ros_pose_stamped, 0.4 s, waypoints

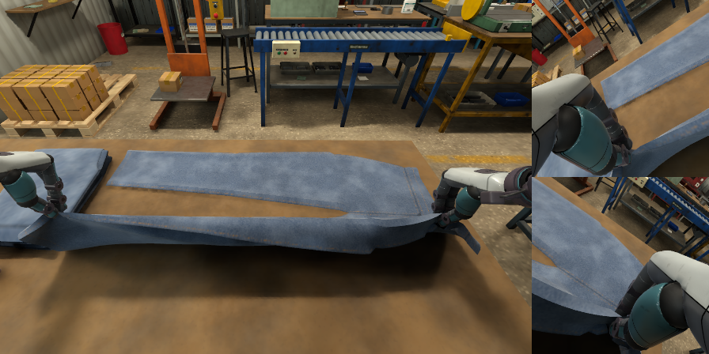R 577 -397 138, -1 0 -100, 100 0 -1, 0, tips 23 52 153, 26 71 154, 5 61 154. L 571 441 185, -1 0 -100, -100 -1 1, 0, tips 21 -46 154, 30 -60 154, 11 -60 154. Base. Head 0 43. Camera 221 0 591, 73 0 -68, 0 -100 0
right_pose: {position: {x: 0.5769, y: -0.3968, z: 0.1384}, orientation: {x: -0.707, y: -0.707, z: 0.006, w: 0.003}}
right_gripper: {position: 0.0000}
right_thumb: {thumb_x: 0.0231, thumb_y: 0.0516, thumb_z: 0.1528}
right_index: {index_x: 0.0255, index_y: 0.0708, index_z: 0.1545}
right_middle: {middle_x: 0.0045, middle_y: 0.0613, middle_z: 0.1537}
left_pose: {position: {x: 0.5713, y: 0.4406, z: 0.1845}, orientation: {x: 0.709, y: -0.705, z: -0.001, w: 0.003}}
left_gripper: {position: 0.0000}
left_thumb: {thumb_x: 0.0207, thumb_y: -0.0459, thumb_z: 0.1542}
left_index: {index_x: 0.0297, index_y: -0.0604, index_z: 0.1542}
left_middle: {middle_x: 0.0105, middle_y: -0.0599, middle_z: 0.1544}
base: {forward: 0.0000, left: 0.0000, turn_left: 0.000}
head: {pan: -0.001, tilt: 0.750}

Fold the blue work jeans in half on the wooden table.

right_pose: {position: {x: 0.6183, y: -0.3967, z: 0.1599}, orientation: {x: -0.707, y: -0.707, z: 0.005, w: 0.003}}
right_thumb: {thumb_x: 0.0260, thumb_y: 0.0860, thumb_z: 0.1356}
right_index: {index_x: 0.0285, index_y: 0.0465, index_z: 0.1443}
right_middle: {middle_x: 0.0065, middle_y: 0.0509, middle_z: 0.1477}
left_pose: {position: {x: 0.6223, y: 0.4413, z: 0.2034}, orientation: {x: 0.709, y: -0.705, z: -0.001, w: 0.002}}
left_thumb: {thumb_x: 0.0261, thumb_y: -0.0862, thumb_z: 0.1357}
left_index: {index_x: 0.0282, index_y: -0.0360, index_z: 0.1421}
left_middle: {middle_x: 0.0074, middle_y: -0.0482, middle_z: 0.1475}
